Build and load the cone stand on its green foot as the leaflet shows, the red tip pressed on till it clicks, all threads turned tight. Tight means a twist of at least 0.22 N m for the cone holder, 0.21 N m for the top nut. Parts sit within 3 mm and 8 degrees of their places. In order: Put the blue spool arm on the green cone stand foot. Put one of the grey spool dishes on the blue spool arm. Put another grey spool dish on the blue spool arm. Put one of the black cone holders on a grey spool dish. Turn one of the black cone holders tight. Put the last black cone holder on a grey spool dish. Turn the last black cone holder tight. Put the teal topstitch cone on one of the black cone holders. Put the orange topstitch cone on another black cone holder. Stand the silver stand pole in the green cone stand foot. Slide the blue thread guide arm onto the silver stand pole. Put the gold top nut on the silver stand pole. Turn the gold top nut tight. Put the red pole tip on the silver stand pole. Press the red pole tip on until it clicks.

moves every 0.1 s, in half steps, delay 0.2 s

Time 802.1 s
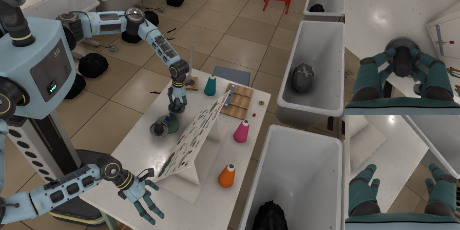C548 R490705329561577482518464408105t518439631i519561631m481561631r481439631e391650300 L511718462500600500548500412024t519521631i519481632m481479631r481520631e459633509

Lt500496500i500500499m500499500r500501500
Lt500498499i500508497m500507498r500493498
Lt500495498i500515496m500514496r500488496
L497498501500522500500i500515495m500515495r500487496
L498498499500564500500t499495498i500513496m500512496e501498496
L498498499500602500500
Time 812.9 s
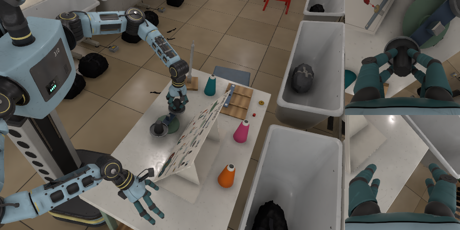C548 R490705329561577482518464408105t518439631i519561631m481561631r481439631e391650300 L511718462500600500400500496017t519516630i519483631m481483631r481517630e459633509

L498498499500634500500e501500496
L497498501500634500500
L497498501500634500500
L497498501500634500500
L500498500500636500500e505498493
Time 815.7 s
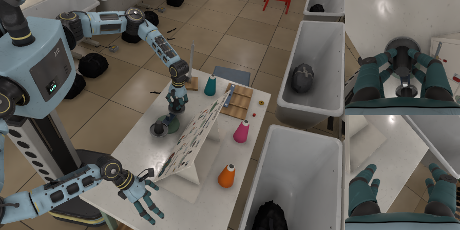C548 R490705329561577482518464408105t518439631i519561631m481561631r481439631e391650300 L511718462500600500581500441022t519519630i519481631m481481631r481519631e459633509

Li500493500r500507500
Li500496500m500496500r500504500
L500500500500498500500
L499500502500486500500
L497500501500468500500
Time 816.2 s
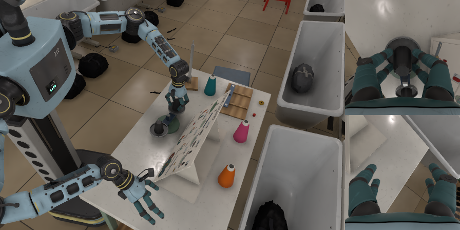C548 R490705329561577482518464408105t518439631i519561631m481561631r481439631e391650300 L511718462500600500581500441038t519527631i519473631m481473631r481527631e459633509

L497500501500432500500
L497500501500398500500e501498498
L497500501500372500500
L499498502500362500500
L498498499500360500500e501500496
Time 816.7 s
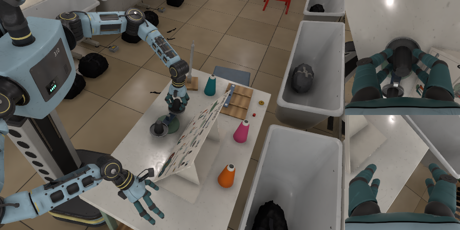C548 R490705329561577482518464408105t518439631i519561631m481561631r481439631e391650300 L511718462500600500599500488038t519528631i519473631m481473631r481527631e459633509

L498498499500360500500
L498500499500360500500
L497500501500358500500e501500498
L499500502500358500500
L499498502500358500500
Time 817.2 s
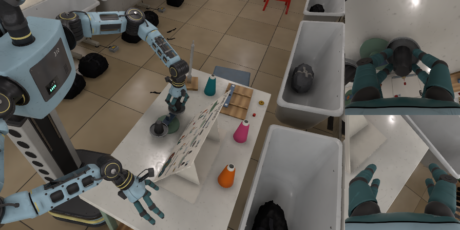C548 R490705329561577482518464408105t518439631i519561631m481561631r481439631e391650300 L511718462500600500554500584038t519528631i519473631m481473631r481527631e459634509

L497498501500360500500e501498498
L497498501500360500500
L497498501500360500500
L498498499500358500500e501498496
L498500499500358500500
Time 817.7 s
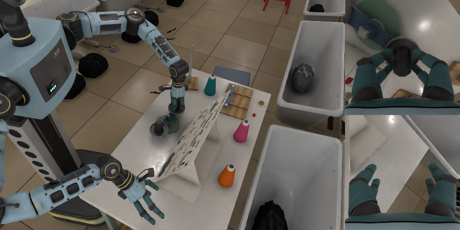C548 R490705329561577482518464408105t518439631i519561631m481561631r481439631e391650300 L511718462500600500466500594038t519528631i519473631m481473631r481527631e459633509

L498500499498358499500
L497500501498360499500e500498500
L497498501500360500500
L497498501500360500500
L499498502500358500500
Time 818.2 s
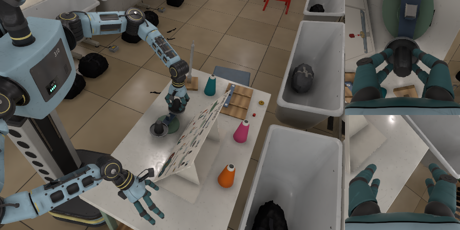C548 R490705329561577482518464408105t518439631i519561631m481561631r481439631e391650300 L511718462500600500402500519038t519528631i519473631m481473631r481527631e459633509

L499498502501358498500e501496498
L497498501501358498500
L498498499500360500500
L498500499500360500500
L497500501500360500500e501498496
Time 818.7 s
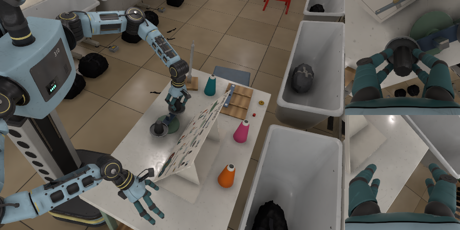C548 R490705329561577482518464408105t518439631i519561631m481561631r481439631e391650300 L511718462500600500433500426038t519528631i519473631m481473631r481527631e459633509

L497500501500358500500
L497498501500358500500
L498498499500366500500
L497498501500404500500
hold
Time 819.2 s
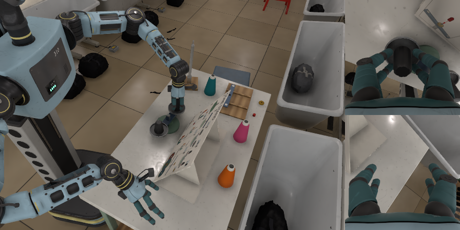C548 R490705329561577482518464408105t518439631i519561631m481561631r481439631e391650300 L511718462500600500535500406038t519528631i519473631m481473631r481527631e459633509

hold
hold
hold
Lt500496501i500505500m500504500r500496500
hold
Lt500496500i500505500m500505500r500496500
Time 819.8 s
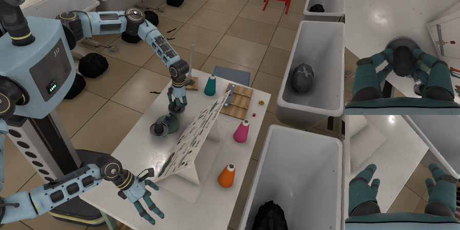C548 R490705329561577482518464408105t518439631i519561631m481561631r481439631e391650300 L511718462500600500548500412037t519527631i519474631m481474631r481526631e459633509

Lt500495500i500505500m500504500r500496500
Lt500494500i500505500m500504500r500496500
Li500505500m500504500r500496500
Lt500495500i500505500m500504500r500496500
Lt500500499i500500499m500504500r500496500
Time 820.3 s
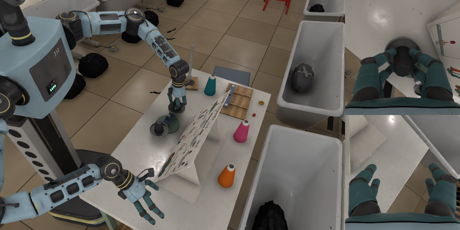C548 R490705329561577482518464408105t518439631i519561631m481561631r481439631e391650300 L511718462500600500548500412022t519519631i519481631m481480631r481520631e458633509

Lt500497499i500505498m500503499r500497499
Lt500493497i500511496m500509497r500491497
Lt500491497i500513496m500511496r500489496
hold
L500498500501506498500e505492493
L500498500501542498500
L500498500500584500500
L497498501500618500500
L497498501500630500500i500513496m500511496r500488496
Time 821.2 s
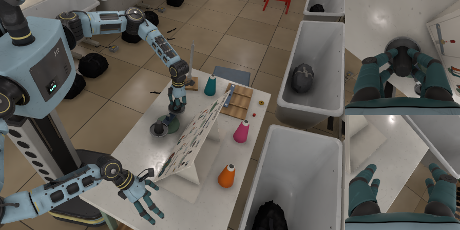C548 R490705329561577482518464408105t518439631i519561631m481561631r481439631e391650300 L511718462500600500537500407018t519517630i519483631m481483630r481518631e459632509

L497498501500634500500t499491497i500515494m500513495r500486495e501500498
L497498501500634500500t499490497i500516494m500514495r500485495
L497498501500634500500
L497500501500634500500r500485494e501500498
L497500501500634500500
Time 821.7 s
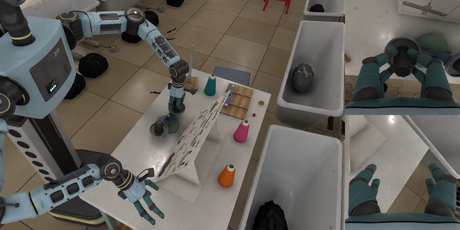C548 R490705329561577482518464408105t518439631i519561631m481561631r481439631e391650300 L511718462500600500439500421017t519517631i519484631m481483630r481518631e459633509

L497498501500636500500
L499498502500636500500e501500498
L499498502500634500500
L499498502500634500500
L499498502500634500500e501502498
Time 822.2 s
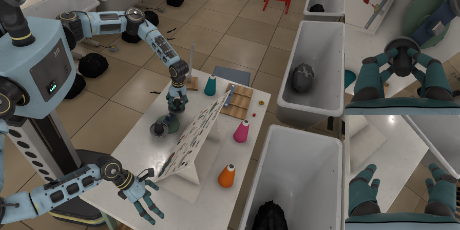C548 R490705329561577482518464408105t518439631i519561631m481561631r481439631e391650300 L511718462500600500400500496017t519517631i519483631m481483630r481517630e459633509

L499498502500634500500
L499498502500634500500
L499498502500634500500e501496496
L497498501500636500500
L497498501500636500500
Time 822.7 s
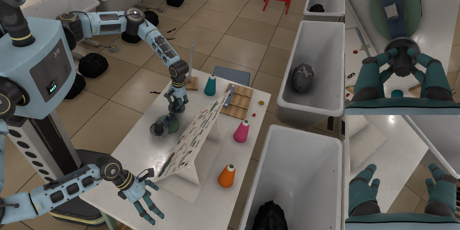C548 R490705329561577482518464408105t518439631i519561631m481561631r481439631e391650300 L511718462500600500448500586017t519516631i519483631m481483630r481517630e458633510

L499498502500634500500
L499498502500634500500e501498496
L499498502501634498500
L497498501501634498500
L497498501501634498500m500515494
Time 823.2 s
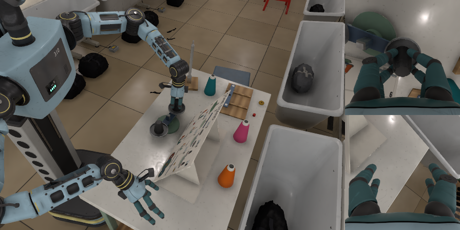C548 R490705329561577482518464408105t518439631i519561631m481561631r481439631e391650300 L511718462499600499533501594017t519516631i519483631m481483631r481517630e459633509

L497498501500634500500
L499498502500636500500e505500493
L499498502500636500500
L497498501501636498500
L497498501501634498500
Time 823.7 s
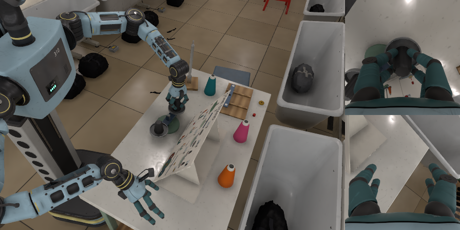C548 R490705329561577482518464408105t518439631i519561631m481561631r481439631e391650300 L511718462499600500599501516017t519516631i519483631m481483631r481517630e459633509

L497498501501626498500e504498495
L497498501500590500500
L499498502500550500500
hold
Lt500495498i500511496m500510496r500491497
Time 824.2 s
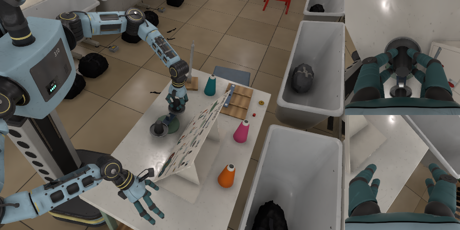C548 R490705329561577482518464408105t518439631i519561631m481561631r481439631e391650300 L511718462500600500582500442017t519516631i519483631m481483630r481517630e459633509

L497498501t500494498i500512496m500511496r500490496
Lt499493498i500514495m500513495r500488496
Lt500496499i500507498m500506498r500494498
Lt500499500i500499500m500499500r500499500
Lt500502500i500498500m500498500r500502500
Lt500504500i500496500m500496500r500504500
Lt500509500i500491500m500492500r500509500
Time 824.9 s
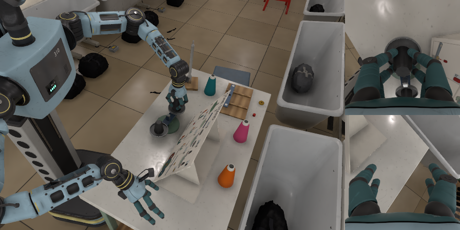C548 R490705329561577482518464408105t518439631i519561631m481561631r481439631e391650300 L511718462500600500581500441020t519518631i519481631m481481631r481519631e459633509

Lt499509500i500490500m500490500r500510500
Lt499505500i500494500m500494500r500505500
Li500498500m500498500
L498500499500492500500
L497500501500480500500
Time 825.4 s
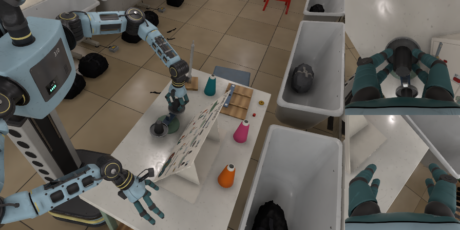C548 R490705329561577482518464408105t518439631i519561631m481561631r481439631e391650300 L511718462500600500581500441038t518527631i519472631m481472631r481528631e459633509

L497500501500452500500
L497500501500418500500
L498500499500388500500
L498500499500372500500e501498496
L499498502500366500500
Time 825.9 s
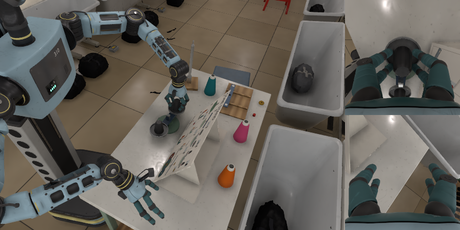C548 R490705329561577482518464408105t518439631i519561631m481561631r481439631e391650300 L511718462500600500595501468038t518527631i519472631m481473631r481528631e459634509

L499498502500366500500
L497498501500366500500
L497500501500366500500e501498498
L497498501500366500500
L498498499500366500500
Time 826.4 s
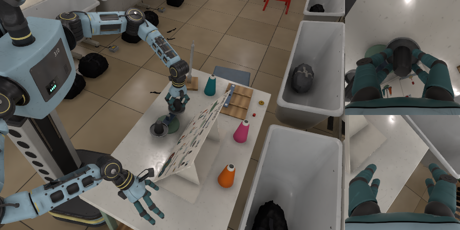C548 R490705329561577482518464408105t518439631i519561631m481561631r481439631e391650300 L511718462500600500574500567038t518527631i519472631m481473631r481528631e458634510

L498498499500366500500
L497500501500366500500e501500498
L497500501500366500500
L497498501500366500500
L498498499500366500500e501498496
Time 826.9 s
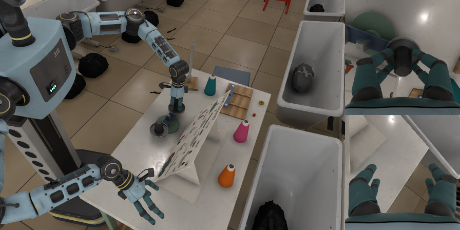C548 R490705329561577482518464408105t518439631i519561631m481561631r481439631e391650300 L511718462500600500486500599038t518527631i519472631m481473631r481528631e459633509

L499498502500366500500
L499498502500366500500
L497500501500366500500e501502498
L497500501501366498500
L498498499501366498500e501498498
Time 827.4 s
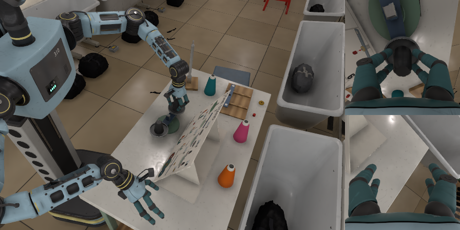C548 R490705329561577482518464408105t518439631i519561631m481561631r481439631e391650300 L511718462500600500410500544038t518527631i519472631m481473631r481528631e459633509

L498498499501366498500
L498498499498366499500e501498498
L497500501498390499500
L497500501498430499500
hold
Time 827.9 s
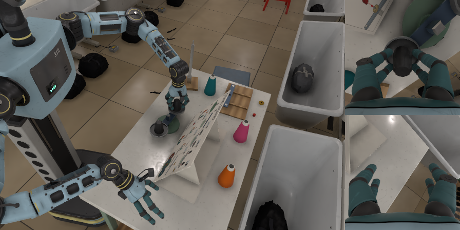C548 R490705329561577482518464408105t518439631i519561631m481561631r481439631e391650300 L511718462500600500412500453038t518527631i519472631m481473631r481528631e459633509

hold
hold
hold
Lt500495500i500505500m500504500r500495500
L499498502
Lt500495500i500506500m500504500
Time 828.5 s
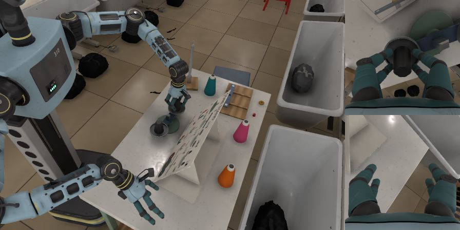C548 R490705329561577482518464408105t518439631i519561631m481561631r481439631e391650300 L511718462500600500419500441038t518527631i519473631m481473631r481527631e458633510

Lt500495500i500506500m500504500r500496500
Lt500495500i500506500m500504500r500496500
Lt501500500i500506500m500504500r500496500
Li500501499m500504500r500496500
Li500500499m500504500r500501500
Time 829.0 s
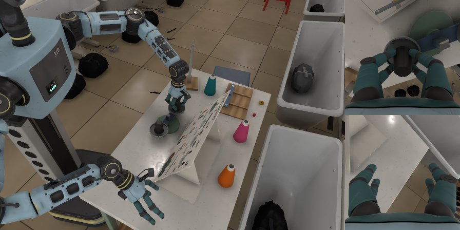C548 R490705329561577482518464408105t518439631i519561631m481561631r481439631e391650300 L511718462500600500419500442024t518520631i519480632m481479631r481521631e458633510

Lm500501500
Lt499495499i500508498m500505498r500493498
Lt499491497i500514496m500511496r500487496
Lt499490497i500516495m500514495r500484495
L498498499500506500500t500493497i500512496m500510496r500488496
L498498499500542500500t500494498m500510497
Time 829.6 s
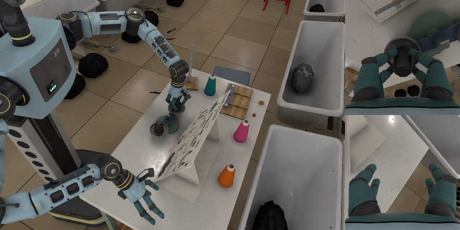C548 R490705329561577482518464408105t518439631i519561631m481561631r481439631e391650300 L511718462500600500419500442019t519519631i519483631m481482630r481519631e458633510

L498498499500582500500e501496496
L497498501500614500500
L497498501500626500500t500493498i500513495m500511496r500488496
L497498501500630500500t500492497i500515494m500513495r500486495
L497498501500630500500t499491497i500516494m500514495r500484495e501502498
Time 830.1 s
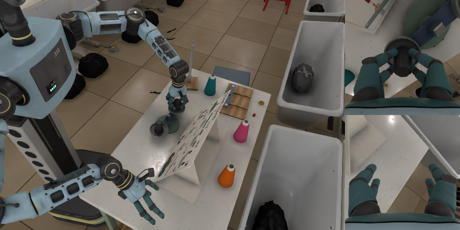C548 R490705329561577482518464408105t518439631i519561631m481561631r481439631e391650300 L511718462500600500400500502019t519518630i519483631m481483630r481519631e459633509

L497498501500630500500t499491497
L497498501500630500500
L497498501500630500500e501500496
L497498501500630500500
L499498502500630500500
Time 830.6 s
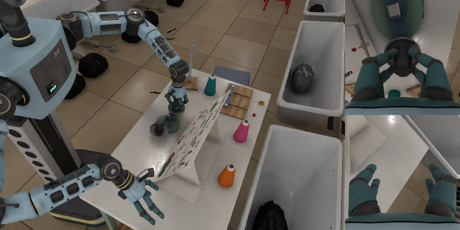C548 R490705329561577482518464408105t518439631i519561631m481561631r481439631e391650300 L511718462500600500435500576019t519518630i519483631m481483630r481518631e458634510

L499498502500630500500e505500493
L499498502500632500500
L499498502500632500500
L497498501500632500500
L497498503500630500500e501500498
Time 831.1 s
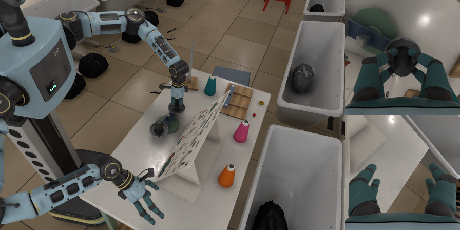C548 R490705329561577482518464408105t518439631i519561631m481561631r481439631e391650300 L511718462500600500524500597018t519517630i519483631m481483630r481518631e459633509

L497498503501630498500
L497498503501624498500t499493498i500517493r500486494
L497498503500590500500
L497498503500550500500
Lt498495498i500518493m500510496r500484494
